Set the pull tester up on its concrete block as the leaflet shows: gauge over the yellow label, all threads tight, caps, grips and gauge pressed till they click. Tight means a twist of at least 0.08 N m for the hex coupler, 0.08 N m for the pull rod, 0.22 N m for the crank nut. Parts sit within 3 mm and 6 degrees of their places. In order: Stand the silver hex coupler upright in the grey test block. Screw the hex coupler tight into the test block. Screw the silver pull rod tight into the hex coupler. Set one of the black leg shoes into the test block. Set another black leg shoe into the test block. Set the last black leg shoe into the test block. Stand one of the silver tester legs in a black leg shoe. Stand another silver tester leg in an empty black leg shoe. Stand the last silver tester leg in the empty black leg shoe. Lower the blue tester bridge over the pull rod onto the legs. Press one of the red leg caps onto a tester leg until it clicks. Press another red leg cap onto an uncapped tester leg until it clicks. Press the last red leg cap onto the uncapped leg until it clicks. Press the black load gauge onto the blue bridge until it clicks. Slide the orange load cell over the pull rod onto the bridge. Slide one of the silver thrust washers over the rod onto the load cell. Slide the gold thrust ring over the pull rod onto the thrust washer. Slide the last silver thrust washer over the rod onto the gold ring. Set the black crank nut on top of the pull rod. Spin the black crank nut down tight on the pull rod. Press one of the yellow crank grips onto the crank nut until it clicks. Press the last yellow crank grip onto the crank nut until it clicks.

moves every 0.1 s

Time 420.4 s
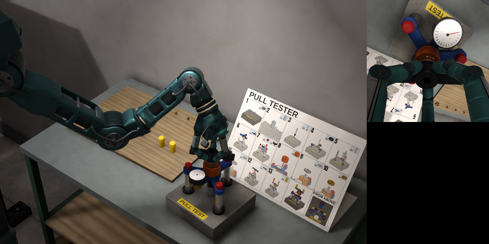C537 R516759553502600502431500572026t500482651i514508651m474515652e447736552

R498501502500533500500t499514493i483493491m522486488
R499498502500519500500t499514493i483493491m522486488
R499496501500507501500t499514493i483494491m522486489
R500495501t499514493i483494491m522486488
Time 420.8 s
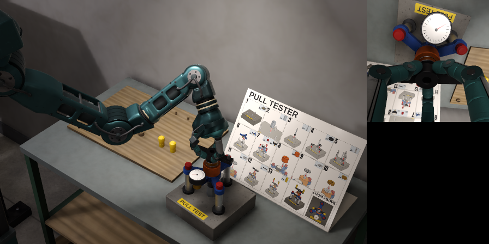C537 R516759553502600502450499587026t500482651i514508651m475515652e449733555

R500496501500500500500t499514493i483494491m522486488
Rt499514493i483494491m522486488
Rt499514493i483494490m522486488
R499497501t499510495i487495493m517489492
Rt500504499i495498498m506496498
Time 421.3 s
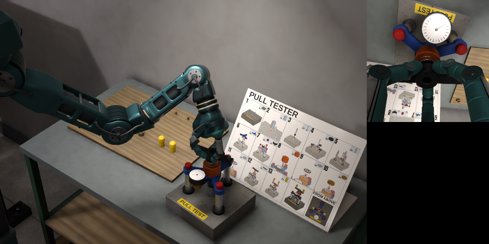C537 R516759553502600502450500587026t500482651i514508651m474515652e449733555

Rt500499500i501500500m499500500
R499498501t500499500i501501500
Rt500499500i502501500m499501500
Rt500498499m499501499
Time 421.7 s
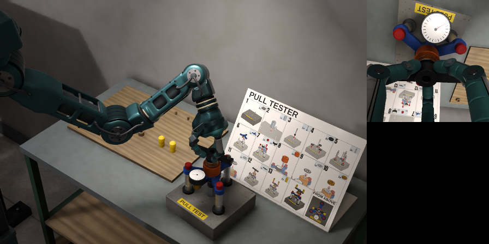C537 R516758553502600502450500587031t500479652i516509651m472516652e449732555

Rt500493500i507504500m495503500
Rt500484500i516509500m490506500
R500500500t500478500i523513500m486508501
Rt500480500i520512500m484509500
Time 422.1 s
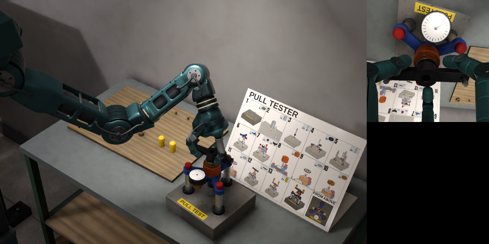C537 R516758554502600502450500587065t500460652i533519652m462522653e450732555

Rt500483500i517510501m484509500
Rt500485501i514508501m484509500
Rt500484501i515508501m484509500
Rt500485500i513508500m486508500
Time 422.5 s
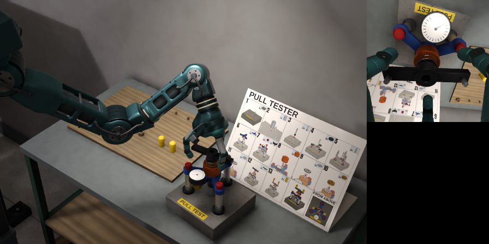C537 R516758553502600502450500587107t500440653i551530653m442533653e450732555

Rm492505500
Rm498501499
Rm502499500
Rm503498500
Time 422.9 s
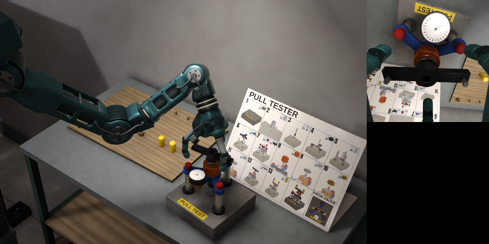C537 R516758553502600502450500587120t500433652i558533653m439535653e450732555

Rm503498500
R500501500
hold
R500501500
hold
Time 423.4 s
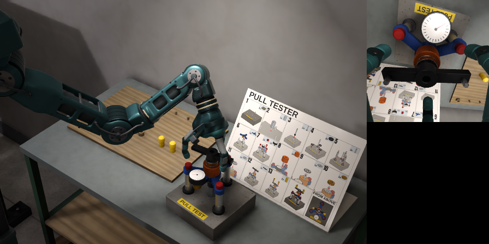C537 R516758553502600502450500587118t500433652i558533653m441534653e449733555

R500497500
R500493500
R500490500
R500489500
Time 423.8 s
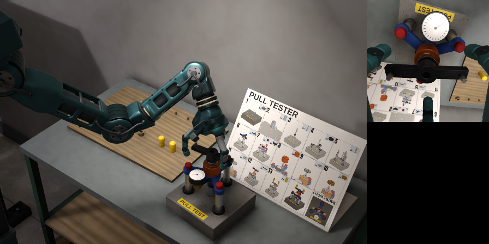C537 R516756553502600502450500587118t500433652i558533653m441534653e450732555

R500488500
R500488500
R500489500
R500492500
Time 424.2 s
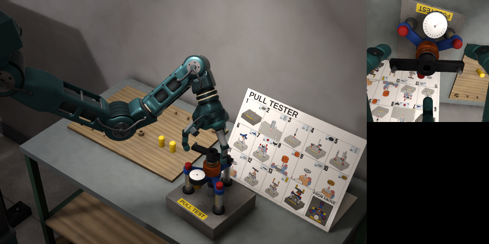C537 R516751553502600502450500587118t500433652i558533653m441534653e452730555

R501495498499498500500
R503498495499496500500
R505500493500494500500
R506500492500492501500
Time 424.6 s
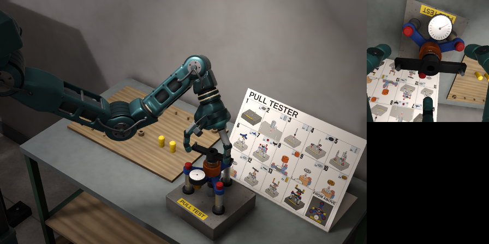C537 R517750551502600501445500583118t500433652i558533653m441534653e452729554

R506500491500492500500
R507500490500491500500
R507500490499491500500
R507499490499491500500
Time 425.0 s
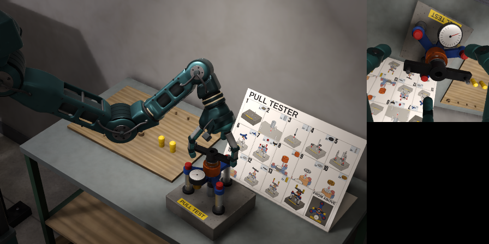C537 R520750547501600500434500575118t500433652i558533653m441534653e453729551

R507500490500490500500
R507500490500490500500
R506500491500492500500
R505500492500493500500
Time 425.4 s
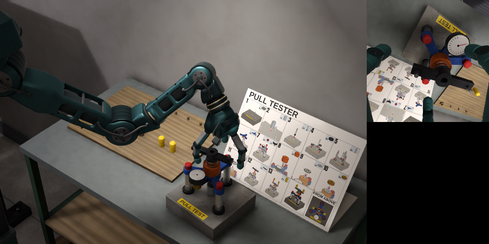C537 R523750543501600501425500566118t500433652i558533653m441534653e454728548

R505500493499493500500
R504501494499494500500
R502505497
R500511499
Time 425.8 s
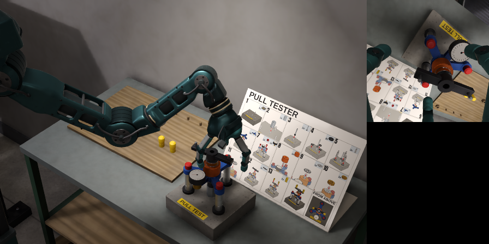C537 R524752541500600500421500561118t500433652i558533653m441534653e454728547

R500515500
R500517500
R500516500
R499514500
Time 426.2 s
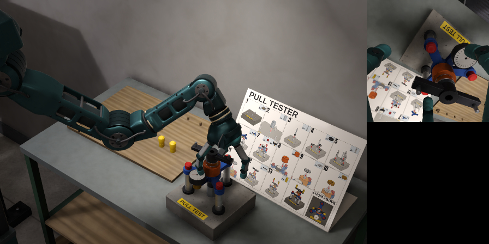C537 R524758541500600500421500561118t500433652i558533653m441534653e452731546

R500507500
hold
hold
R501500495
R501500490
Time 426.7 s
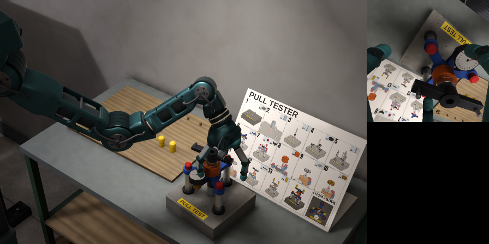C537 R525760540500600500421500561118t500433652i558533653m441534653e452732546

R499500483
R495500478
R486500477
R477500478m503498500
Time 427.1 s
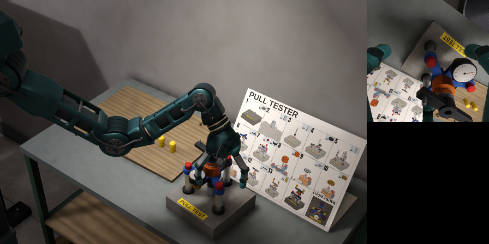C537 R522760532501600500421500561120t500433652i558533653m439535652e450734542

R469500487
R466500498m504498500
R469500512
R476500523500499501500
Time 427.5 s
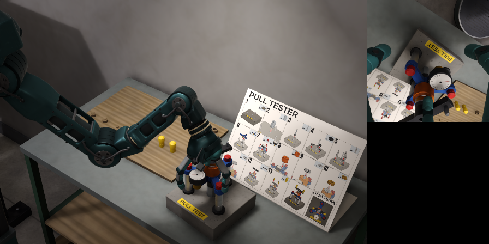C537 R510760531501600500421501561116t500433652i558533653m444533652e442742541

R487500531m500500501
R498500534m499501501
R510500531m497502500
R521500525
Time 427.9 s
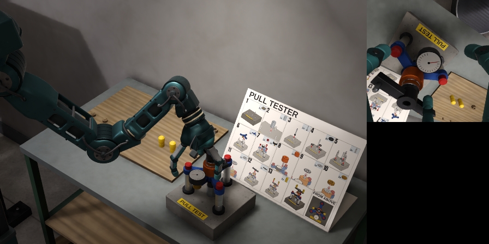C537 R507760543500600500421500561116t500433652i558533653m444532653e441742547

R529500515m497502499
R533500504
R531500491m498501500
R526499480m498501500
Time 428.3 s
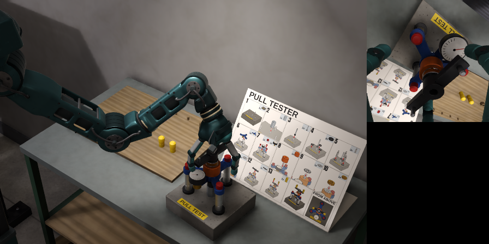C537 R520760546499600500420500561118t500433652i558533653m441534652e449734549

R516499472
R506499467m501500500
R492500468
R481500472m503498500
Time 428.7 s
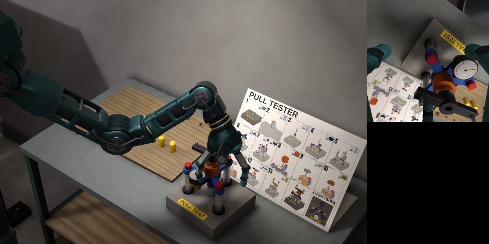C537 R523760534500600500421500561120t500433652i558533653m438536652e451733542

R472500482m504498500
R468500493m504498501
R468500507m503498501
R471500518
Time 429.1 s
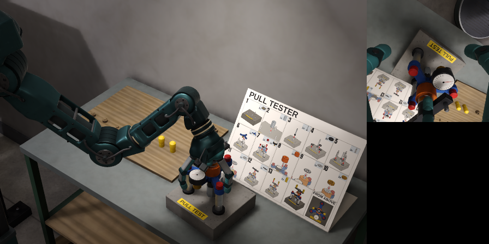C537 R513760529501600500421500561118t500433652i558533653m442534652e443741540

R481501527
R491501532
R505500533
R516500530m498501499
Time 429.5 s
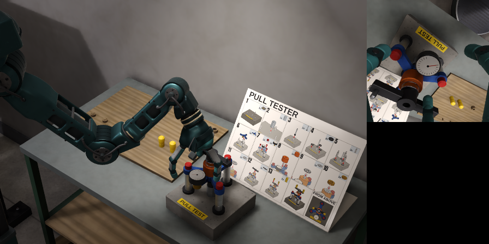C537 R506760542500600500421500561115t500433652i558533653m445532653e441743546

R526500521m497502499
R531500510
R533499496m497502499
R530500485
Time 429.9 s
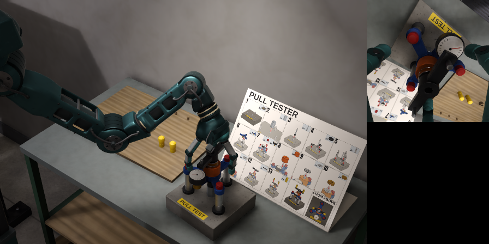C537 R517760548499600500420500561117t500433652i558533653m442533652e448735549

R521500474
R511500469
R498499467m501499501
R487499470m502499501
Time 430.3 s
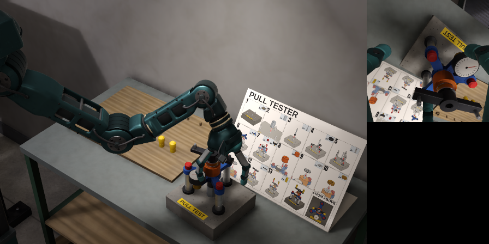C537 R524760535500600500421500561120t500433652i558533653m439535651e451732543

R476500477m503498501
R469500487m504498501
R466500500m504498501
R469500512m503498501
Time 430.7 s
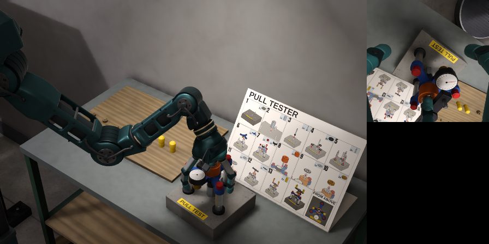C537 R514760529501600500421500561118t500433652i558533653m441534652e444740540

R477500524
R486501531
R499501533
R511501532m498501499
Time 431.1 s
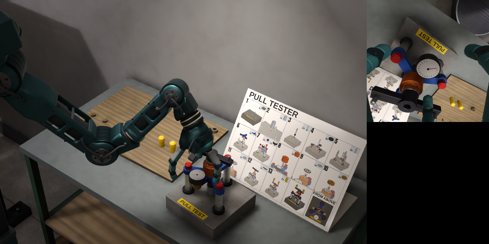C537 R506760539501600500421500561115t500433652i558533653m445532653e440743546

R522500525m497502499
R529499515
R532499502m497502499
R532499491
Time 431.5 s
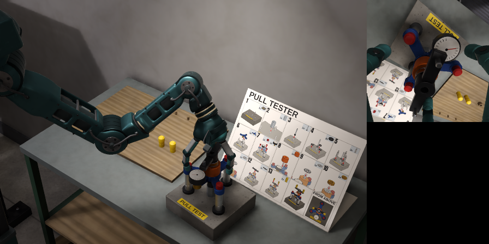C537 R517760547499600500420500561117t500433652i558533653m442533652e447736549

R525500479m498501500
R516500471
R504500467
R492499468m502499500
